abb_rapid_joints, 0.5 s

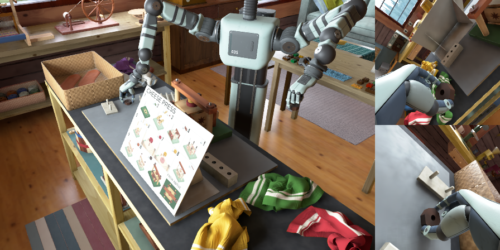R joints 135 43 -15 110 22 24 9, 412 -513 852, 0 0 -100, 59 -81 0, 23, tips 13 13 105, 13 59 106, 5 37 63, -9 34 56. L joints 161 50 14 106 27 -24 -66, 506 309 1071, 0 0 -100, -86 51 -1, 21, tips 13 -15 104, 14 -58 105, 5 -38 53, -8 -36 47. Torso joints 737. Base. Camera 1566 372 1633, -76 -35 -55, -42 91 0
T_ROB_R: MoveAbsJ [135.3,42.8,-14.8,110.1,22.4,24.4,8.9], vmax, fine, tool0;
T_ROB_R: g_MoveTo 22.6;
T_ROB_R: Set_thumb [12.9,12.8,104.7];
T_ROB_R: Set_index [12.7,59.5,105.9];
T_ROB_R: Set_middle [5.1,36.5,62.7];
T_ROB_R: Set_ring [-8.5,33.5,55.7];
T_ROB_L: MoveAbsJ [160.9,49.7,13.9,106.1,26.8,-23.7,-65.8], vmax, fine, tool0;
T_ROB_L: g_MoveTo 20.5;
T_ROB_L: Set_thumb [13.3,-15.0,104.4];
T_ROB_L: Set_index [13.7,-58.4,105.2];
T_ROB_L: Set_middle [5.3,-37.8,52.9];
T_ROB_L: Set_ring [-8.2,-36.4,47.0];
Set_torso [736.9];
Set_base [0.0,0.0,0.0];

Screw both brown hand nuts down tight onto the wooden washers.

T_ROB_R: MoveAbsJ [135.5,42.9,-15.1,110.1,21.9,24.5,8.3], vmax, fine, tool0;
T_ROB_R: g_MoveTo 5.2;
T_ROB_R: Set_thumb [14.8,38.2,98.3];
T_ROB_R: Set_index [16.1,35.0,97.1];
T_ROB_R: Set_middle [5.2,36.6,57.2];
T_ROB_R: Set_ring [-8.5,33.5,52.4];
T_ROB_L: g_MoveTo 5.5;
T_ROB_L: Set_thumb [14.7,-37.8,98.3];
T_ROB_L: Set_index [16.3,-35.8,97.2];
T_ROB_L: Set_middle [5.3,-37.3,53.3];
T_ROB_L: Set_ring [-8.2,-36.5,47.0];
